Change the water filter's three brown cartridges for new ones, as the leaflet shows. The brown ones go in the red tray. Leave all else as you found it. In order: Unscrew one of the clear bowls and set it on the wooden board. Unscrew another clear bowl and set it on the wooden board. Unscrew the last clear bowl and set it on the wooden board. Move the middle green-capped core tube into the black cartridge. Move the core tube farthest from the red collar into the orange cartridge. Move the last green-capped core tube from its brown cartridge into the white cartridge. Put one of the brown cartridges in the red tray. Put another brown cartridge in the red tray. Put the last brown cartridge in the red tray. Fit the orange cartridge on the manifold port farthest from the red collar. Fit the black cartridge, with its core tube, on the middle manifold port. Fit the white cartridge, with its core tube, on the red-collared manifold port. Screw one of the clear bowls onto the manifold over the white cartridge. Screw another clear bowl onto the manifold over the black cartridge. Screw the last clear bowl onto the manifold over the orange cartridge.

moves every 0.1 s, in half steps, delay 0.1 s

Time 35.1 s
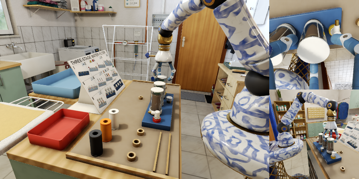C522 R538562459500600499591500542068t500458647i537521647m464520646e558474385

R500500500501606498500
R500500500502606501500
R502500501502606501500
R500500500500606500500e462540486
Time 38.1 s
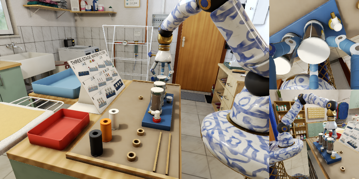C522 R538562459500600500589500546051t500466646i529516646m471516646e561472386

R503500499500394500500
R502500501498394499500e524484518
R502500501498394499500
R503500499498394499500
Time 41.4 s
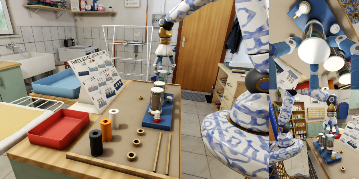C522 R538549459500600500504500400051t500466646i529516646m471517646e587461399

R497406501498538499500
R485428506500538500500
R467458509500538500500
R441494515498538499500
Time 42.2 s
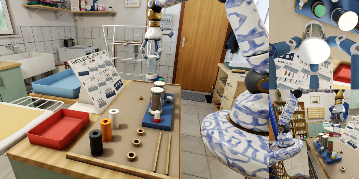C522 R522536463501600499452500412051t500466646i529516646m471517646e576467403

R426572521502538501500
R427574519502538501500e434560523
R430572518501538503500e437564522
R446578515501538503500
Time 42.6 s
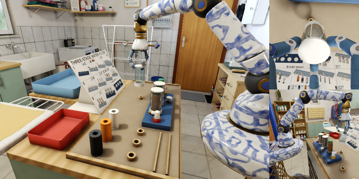C522 R506550467501600500429501429051t500466646i529516646m471517646e561479410

R465582510502536501500
R484568505502522501500
R495552502
R502538501
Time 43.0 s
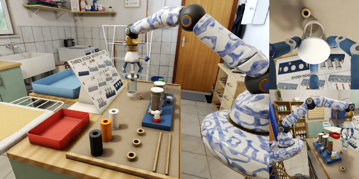C522 R497568470501600500414501449051t500466646i529516646m471517646e552490413

R502526501
R500514500
hold
hold
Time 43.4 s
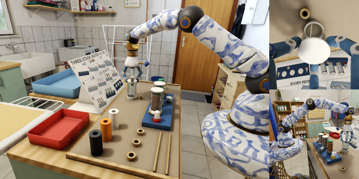C522 R497572470500600500414500449051t500466646i530516646m471516645e551490413

R500510500t500510497i487492496m512492496
Rt500501500i499500500m500500501
Rt500499500i501501500m499500500
Rt500499500i501501500m499501500
Rt500498500i501501500m499501500
Rt500498500i502501500m498501500
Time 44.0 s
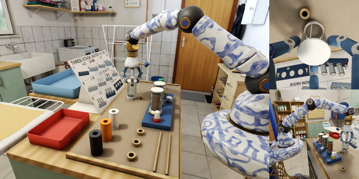C522 R497573470500600500414500448056t500464646i532517646m469517646e551491413

Rt500494500i505503500m495503500
hold
Ri503503501m496503501
hold
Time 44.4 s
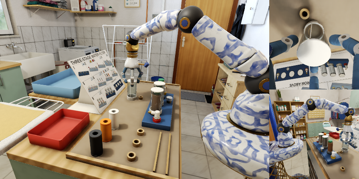C522 R497573470500600500414500448065t500459646i535519646m466520646e551491413

R500488500t500500501
R500472500m499500500
R505456496
R513444489
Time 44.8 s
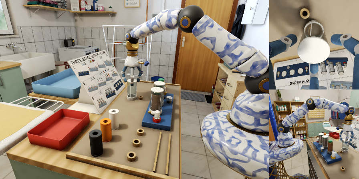C522 R497569470500600500414500448069t500458647i536521647m463521647e553489412

R521452482500526500500
R524472477500568500500
R526488474500598500500
R528492475501608498500e501478457
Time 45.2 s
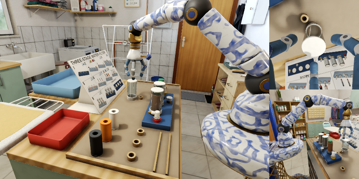C522 R502561465500600500402500479069t500458647i536521647m463521647e556481406

R529492473499610497500e499482456
R529492473498610499500e503482458
R531492474500610500500
R529492473501608498500
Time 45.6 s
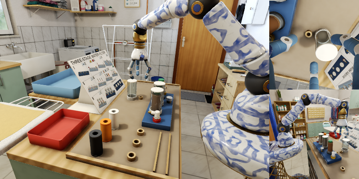C522 R507560460500600500413500549069t500458647i536521647m463521647e557478399

R530494471501608498500
R530494471501610498500
R530492471500610500500
R529492473500610500500e501492457
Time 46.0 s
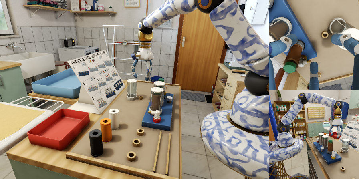C522 R515558453500600500487500599069t500458647i536521647m463521647e559473388

R531494474499608497500e498496455
R530494471499608497500e499498456
R529494473500610500500e501500457
R528494475500610500500e498502455
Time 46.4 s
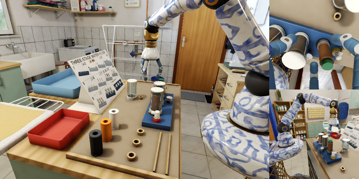C522 R520557448500600500555500583069t500458647i536521647m463521647e560472380

R528494475501608498500
R527494476501608498500
R524494477501610498500
R522494478498610499500
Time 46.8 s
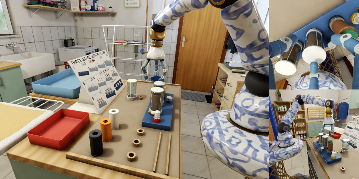C522 R527556442499600500600501505069t500458647i536521647m463521647e559474368

R519496483500608500500e474532460
R517498486501608498500
R511498488499608497500
R510498490498608499500
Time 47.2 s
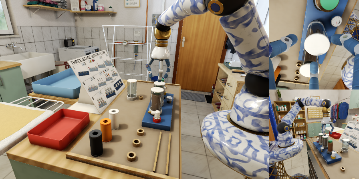C522 R531555439500600500579501438069t500458647i536521647m463521647e555479361

R508498493500584500500
R505500496500542500500
hold
hold
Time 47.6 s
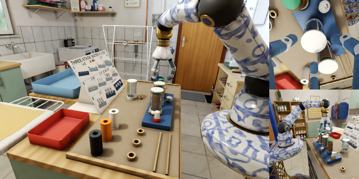C522 R532555437500600500530500405069t500458647i536521647m463521647e550485357

hold
R500516500
R502534501
R501540503
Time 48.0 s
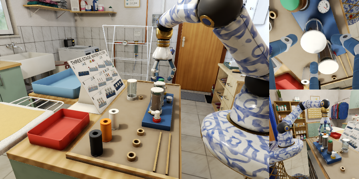C522 R532557437500600500531500405069t500458647i536521647m463521647e549486358

R502536501
R502522501
hold
hold
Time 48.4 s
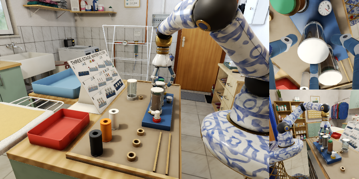C522 R533563437500600500531500405069t500458647i536521647m463521647e548488358

hold
Rt500506500i495497500m505497500
Rt500512500i490494500m510495500
Rt500508500i493496500m507496500
R500500500t500505498i493496498m507496498
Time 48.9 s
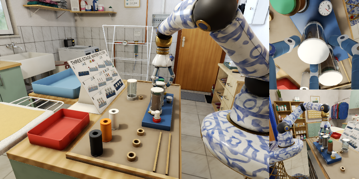C522 R532563437500600500531500405055t500465647i529517647m468519647e548488358

Rt500512496i485491494m517490494
Rt500520492i476486488m527485488
R500500500500476500500t500520492m527484488
R500498500500434500500e517478507
R500498500500404500500
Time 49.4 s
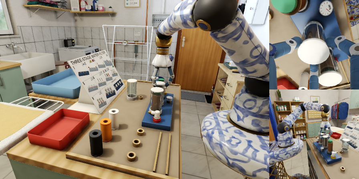C522 R532564437500600500544500410051t500467646i528516646m469518646e550485359

R501498498499394497500
R501498498498392499500
R501498498500392500500
R503498499500392500500
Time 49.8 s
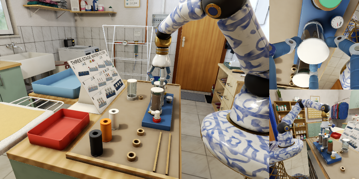C522 R532563438500600499595500468051t500466646i528515646m469517646e557476364

R504498497500392500500
R504498497498392499500
R504498497498394499500e534472526
R504498497498394499500i476490490m524487489
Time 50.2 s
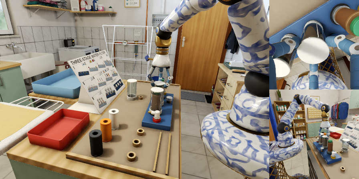C522 R532563438500600500589500546051t500466646i529514645m470516646e565469370

R504498497500392500500
R505498498498392499500
R505498498498394499500
R504498500498394499500i474490489m523485489
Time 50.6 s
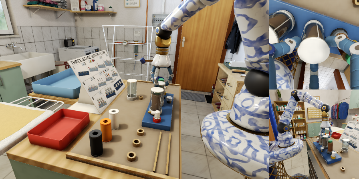C522 R532563437500600500528500596051t500466646i529514646m471517646e572464377

R505498498498392499500e522488522
R504498500498392499500
R506498501498394499500
R506498501498394499500
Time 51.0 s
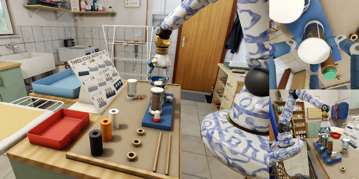C522 R532563437500600500451500587051t500467645i529515646m470517646e577462381

R506498501498392499500
R505498503498392499500
R503498502500394500500
R503498502500394500500e507498508
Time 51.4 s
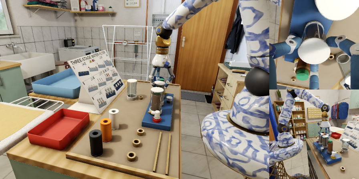C522 R532563437500600500403500524051t500467645i528516646m470517646e581460385

R503498502498394499500
R503498504499392497500m525484488
R503498504500392500500
R501498503500394500500
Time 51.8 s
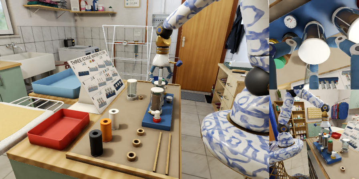C522 R532563437500600500415500447051t500467645i528517646m469517646e582460388

R501500503500394500500
R500500500500392500500
R500498500500392500500
R500498500498394499500
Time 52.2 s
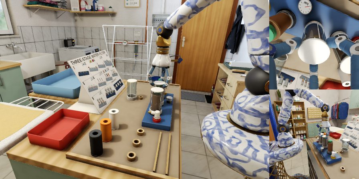C522 R533563437500600500479500402051t500467645i527516645m469517646e584460390

R500498500498394499500
R500500500500416500500
R501500498502460501500
R499500497500490500500t500518494i477488490m527486488
